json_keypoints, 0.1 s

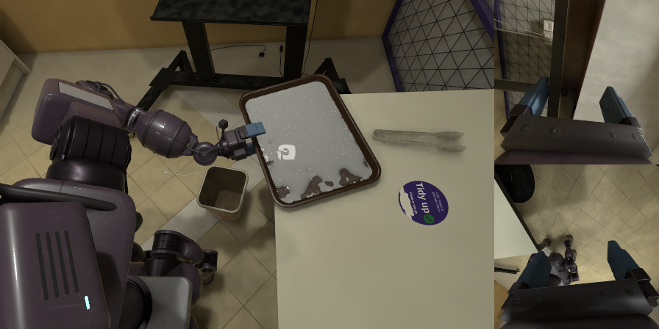R 628 -367 973, 0 1 -100, 0 -100 -1, 94. L 452 474 774, 95 30 1, 0 -1 100, 86. Camera 467 -10 1537, -6 46 -89, 100 1 -7
{"right": {"points": [628.2, -367.9, 1093.2, 627.6, -310.0, 973.6, 627.8, -424.0, 972.8]}, "left": {"points": [337.8, 437.3, 773.3, 451.9, 473.5, 826.9, 452.2, 474.2, 720.9]}}

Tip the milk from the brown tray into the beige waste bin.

{"right": {"points": [628.4, -367.9, 1093.2, 627.8, -310.0, 973.6, 627.9, -424.0, 972.8]}, "left": {"points": [344.6, 439.7, 766.3, 458.7, 476.1, 799.9, 458.9, 476.5, 733.9]}}
